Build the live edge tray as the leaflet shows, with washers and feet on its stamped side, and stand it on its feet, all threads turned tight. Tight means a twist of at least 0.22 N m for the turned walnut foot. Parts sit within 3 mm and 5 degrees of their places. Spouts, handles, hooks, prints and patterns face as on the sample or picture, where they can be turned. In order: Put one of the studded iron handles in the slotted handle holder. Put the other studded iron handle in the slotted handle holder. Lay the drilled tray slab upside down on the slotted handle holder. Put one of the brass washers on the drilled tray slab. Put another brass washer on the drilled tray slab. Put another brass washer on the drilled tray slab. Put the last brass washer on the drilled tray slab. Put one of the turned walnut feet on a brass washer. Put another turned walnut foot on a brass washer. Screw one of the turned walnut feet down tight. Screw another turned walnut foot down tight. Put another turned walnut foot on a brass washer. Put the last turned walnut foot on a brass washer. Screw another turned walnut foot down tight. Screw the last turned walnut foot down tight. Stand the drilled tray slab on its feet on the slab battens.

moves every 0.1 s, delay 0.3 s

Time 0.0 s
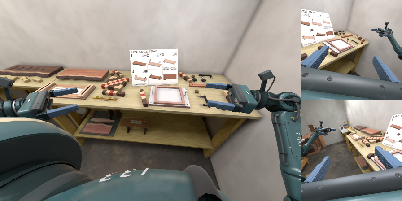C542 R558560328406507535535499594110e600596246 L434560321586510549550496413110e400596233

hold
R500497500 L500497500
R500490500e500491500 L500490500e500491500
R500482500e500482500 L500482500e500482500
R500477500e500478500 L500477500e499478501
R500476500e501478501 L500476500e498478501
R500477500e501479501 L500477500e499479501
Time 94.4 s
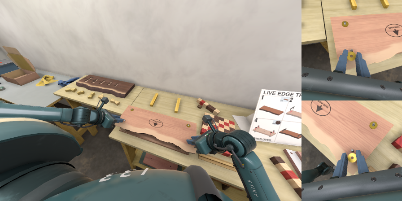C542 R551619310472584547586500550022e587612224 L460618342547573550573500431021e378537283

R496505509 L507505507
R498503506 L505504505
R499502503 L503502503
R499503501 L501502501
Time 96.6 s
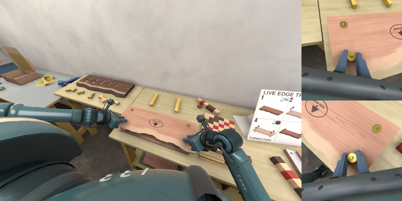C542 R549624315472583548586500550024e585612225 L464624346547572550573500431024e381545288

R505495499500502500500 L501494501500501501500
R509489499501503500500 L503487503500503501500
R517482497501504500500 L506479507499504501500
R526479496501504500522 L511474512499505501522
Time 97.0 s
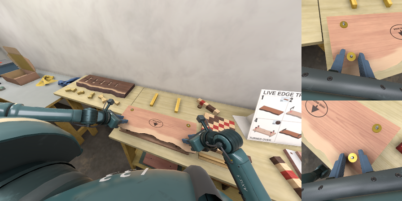C542 R549624315473584547587500550033e585612225 L464623346547572550573500431033e381545288

R536477494502505501500 L517471517499508502500
R543478493502506501500e518493489 L521472520498510502500
R548482492502506501500e518492486 L521477520498510501500
R551485491502506501500e520490482 L518484517499508501500
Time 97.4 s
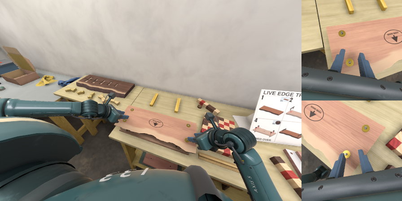C542 R556617314475583550589499545035e589611225 L467615349549574546569500427038e381544288

R552489490502505500500e519490481 L513491512499506501500
R553491490502505500500e516490481 L508496507499504501500
R552493491502506501500e514491482 L503499504500502500500
R548494491502507501500e511492483
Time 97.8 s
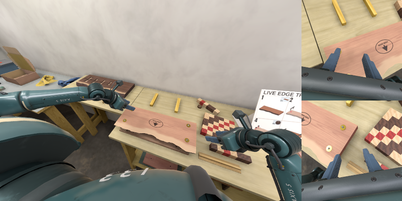C542 R577609310479581555593500537055e598607218 L475605357553576537557500418055e385549295

R542495492502506501500e507494486
R533497495502505501500
R523499497502505500500 L500500500
R514500498501504500500
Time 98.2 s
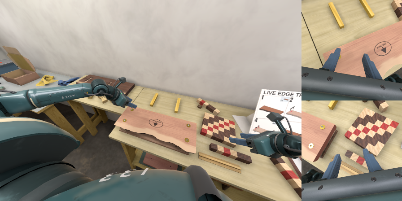C542 R600605305483579559596500529055e604603210 L477604359554576535554500416055e386551297

R506499499
hold
hold
hold
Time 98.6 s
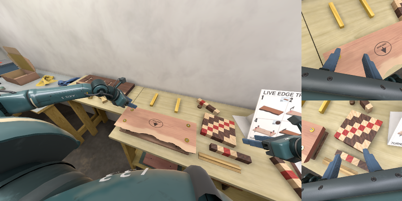C542 R611604304486577563598500522055e605602207 L477604359554576535554500416055e386551297

hold
B501497499
B502493497
B503489495
B504485493
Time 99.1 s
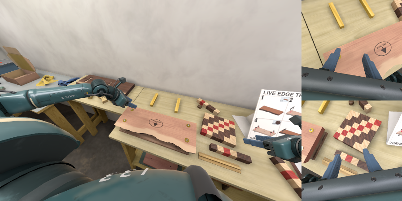C542 R611604304486577563598500522055e605602207 L477604359554576535554500416055e386551297

B505481491
B506478489
B507475488
B508472487
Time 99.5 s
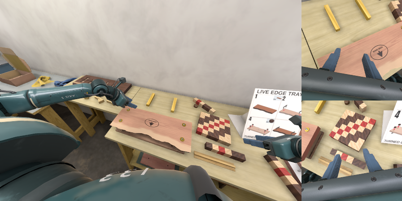C542 R611604304486577563598500522055e605602207 L477604359554576535554500416055e385551297

B508470486
B508467485
B509465484
B510464483
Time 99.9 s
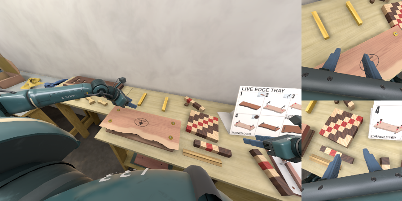C542 R611604304486577563598500522055e604602207 L477604359554576535554500416055e384551297

B510463482
B510463482
B510462482
B510462483
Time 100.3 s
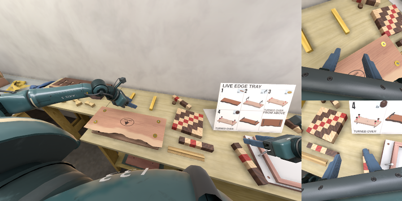C542 R611604304486577563598500522055e603602207 L477604359554576535554500416055e384551296

B510463483
B509465483
B509466484
B508468485
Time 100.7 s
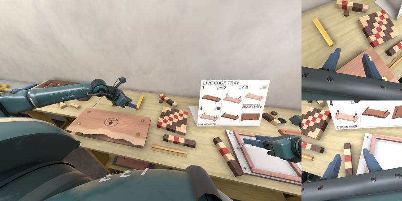C542 R611604304486577563598500522055e603602207 L477604359554576535554500416055e384551297

B508471486
B507473487
B507476489
B506479491
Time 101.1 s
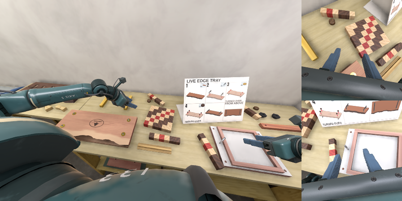C542 R611604304486577563598500522055e604602207 L477604359554577535554500416055e384551297

B505483492
B503487493
B502491495
B501494498
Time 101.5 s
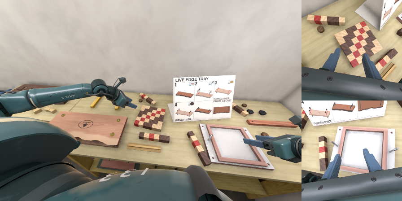C542 R611604304486577563598500522055e604602207 L477604359554577535554500416055e385551297

hold
hold
hold
hold
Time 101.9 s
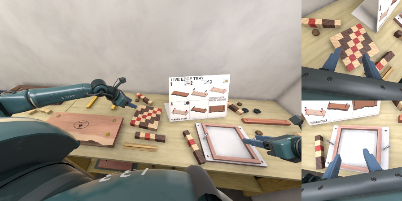C542 R611604304486577563598500522055e605602207 L477604359554576535554500416055e386551297

hold
R506499502500504500500 L500499507500499500500
R513497506499508500500 L499498515500497500500
R523499512499512500500 L499500527500495500500
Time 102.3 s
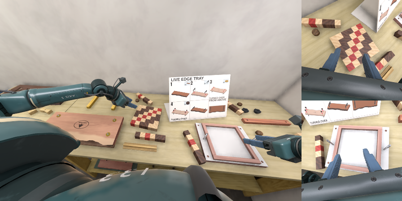C542 R611604304486577563598500522055e605602207 L477604359554576535554500416055e386551297

R534502516499515499500 L498503538500494501500
R544506521499517499500 L498510548500494501500
R551510525499517499500 L498516554500494501500
R554515526500516499500e502495527 L498523555500494501500
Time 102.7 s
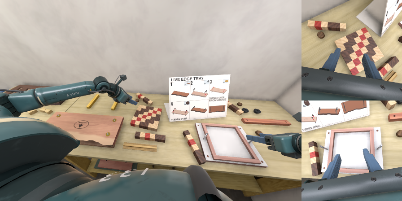C542 R619603307495577563600500508055e606601210 L477604368552576538559500419055e388554300

R553519526501515499500e500496528 L497529553500494500500
R551523525501514499500e500495527 L497535548501494500500
R550527524502514499500e499494528 L497540542501494501500
R546533522502515499500 L498539532501495501500
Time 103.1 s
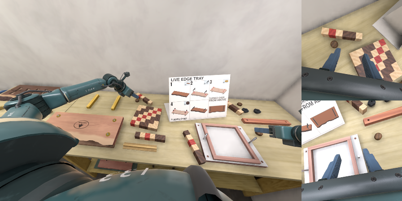C542 R641609318511578562599499483055e609598220 L476612391548577541565499424055e400562309

R541538519502515499500 L498536524501496501500
R532537515503514498500e499493519 L498528515501497500500
R524534511503513498500e502491513 L499519507501498500500
R516527506502510499500e503493508 L499509502
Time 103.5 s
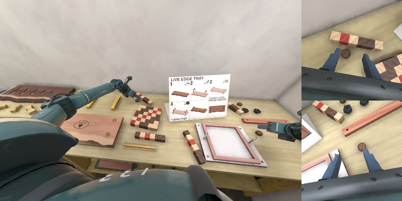C542 R662621328525577559592500462055e608595232 L476628407545577545571500430055e415571317

R508518502502506499500e501498505
R503509500 L499500500
R500503500 L499500500500499500500
hold
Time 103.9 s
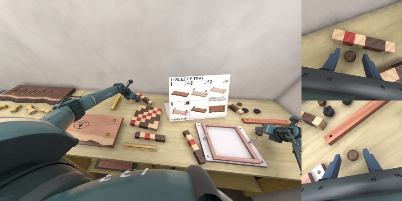C542 R672635332536574557585500447055e609592239 L476635411544577546573500431055e421575318

hold
R500503502 L500502500
R500507503 L500505500
R501510505 L501509500
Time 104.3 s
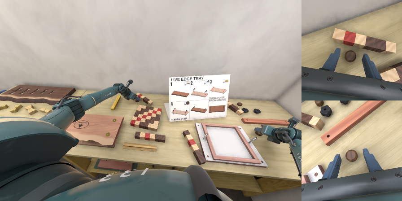C542 R672636332537574557584500446055e608592240 L475636411543577547573500432055e421575318

R501511505 L501511501
R501508504e502494506 L502510502
R502506502e504494503 L502508502
R502502501500501500500 L501506502
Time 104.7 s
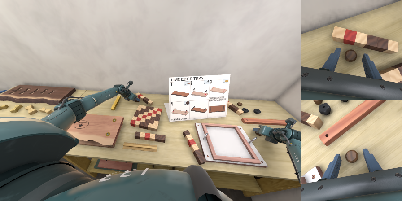C542 R673639334537574557584500446055e608591242 L475638411543577547573500432055e422576318

R500501500 L501504502
L501502501
hold
L500500500
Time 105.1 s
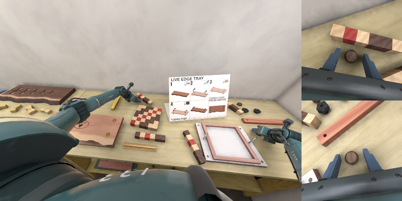C542 R673641335537574557584500445055e609589244 L476642411544577547573500432055e425577319

hold
R500500500500500500473 L500500500500500500473
hold
hold
hold
